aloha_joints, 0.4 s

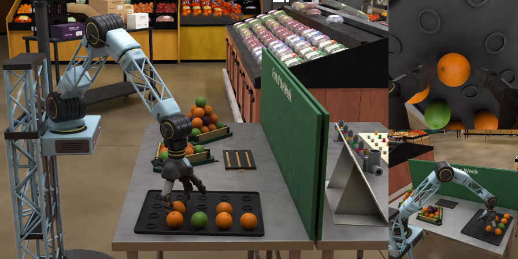R joints 55 41 7 94 -7 45 -98, 517 -552 51, 0 0 -100, 61 79 0, 58, tips 0 -42 176, 30 124 157, 0 39 178, -30 125 157. Torso joints 487. Base. Camera 487 -2325 845, 5 96 -28, 100 -5 -1
[0.962, 0.721, 0.120, 1.642, -0.117, 0.787, -1.707, 0.38, 0.000, -0.042, 0.176, 0.030, 0.124, 0.157, 0.000, 0.039, 0.178, -0.030, 0.125, 0.157, 0.487, 0.000, 0.000, 0.000]

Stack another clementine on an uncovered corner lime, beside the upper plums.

[0.961, 0.732, 0.118, 1.645, -0.119, 0.769, -1.706, 0.25, 0.000, -0.039, 0.176, 0.030, 0.124, 0.157, 0.000, 0.035, 0.178, -0.030, 0.125, 0.157, 0.487, 0.000, 0.000, 0.000]
